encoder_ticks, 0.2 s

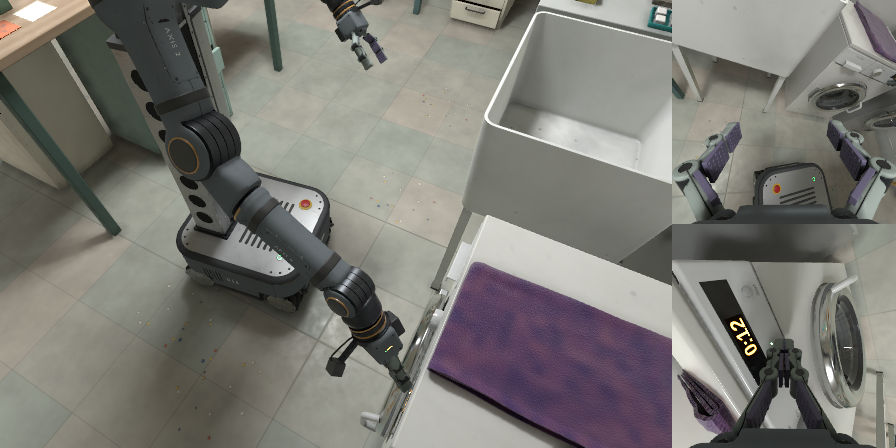R joints 22 22 43 16 -33 -67, 598 -479 643, 54 -23 -81, -64 51 -58, 0. L joints -57 55 122 -9 -6 -106, 332 262 760, 71 -35 -61, -11 -91 40, 106. Torso joints 693. Camera 554 -708 1437, -19 54 -82, 95 33 -1
2301,2301,2537,2225,1677,1287,0,1398,2678,3435,1949,1981,841,106,693

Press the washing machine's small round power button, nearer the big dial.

2229,2312,2634,2217,1659,1327,40,1397,2680,3435,1936,1980,855,106,692
